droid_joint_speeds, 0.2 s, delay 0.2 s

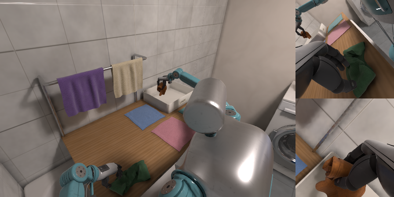R joints 98 59 -65 67 74 -55 6, 708 -472 190, 27 0 -96, 96 0 27, 17, tips 12 25 125, 22 54 126, 4 58 126. L joints 56 79 -38 117 123 -73 -60, 402 274 98, 0 -14 -99, 1 99 -14, 37, tips 15 -21 125, 21 -73 126, 4 -72 125. Torso joints 184. Base. Camera 30 456 762, 57 -64 -51, -75 -66 -1

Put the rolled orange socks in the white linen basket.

[0.11, -0.64, 0.02, -1.25, -0.10, 0.29, -0.36, 0.99, 0.000, 0.000, 0.000, -0.001, -0.005, -0.004, 0.000, 0.000, 0.000, 0.00, 0.00, 0.00, 0.00, 0.00, 0.00, 0.00, 0.62, 0.000, 0.000, 0.000, 0.000, 0.000, 0.000, 0.000, 0.000, 0.000, 0.000, 0.000, 0.000, 0.00]
